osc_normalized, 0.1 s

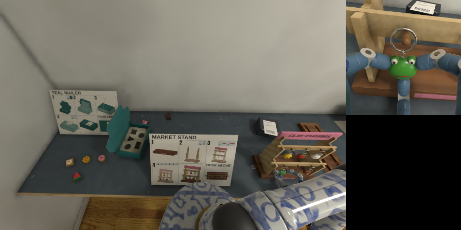R 329 -396 839, 97 2 -23, -8 -91 -40, 31, tips 0 -26 133, 21 13 132, -17 11 133. Base. Head 2 48. Camera 19 153 1605, 67 2 -74, 4 -100 0

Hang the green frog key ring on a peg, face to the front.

[0.002, -0.001, -0.001, 0.000, 0.000, 0.000, 0.77, 0.000, 0.000, 0.000, 0.000, 0.000, 0.000, 0.000, 0.000, 0.000, 0.000, 0.000, 0.000, 0.000, 0.000]
